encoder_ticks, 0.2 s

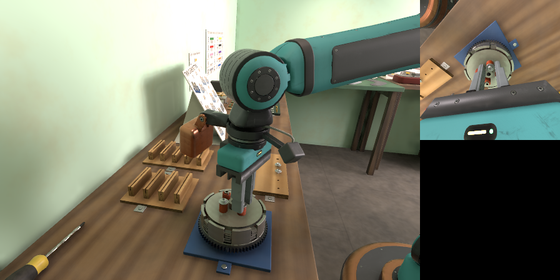R joints -34 6 94 0 79 50, 608 367 87, 0 0 -100, 27 96 0, 22. Camera 532 744 371, 32 -86 -39, -93 -36 1
1662,2118,3121,2046,2951,2612,22

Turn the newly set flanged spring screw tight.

1662,2118,3121,2047,2951,2680,22
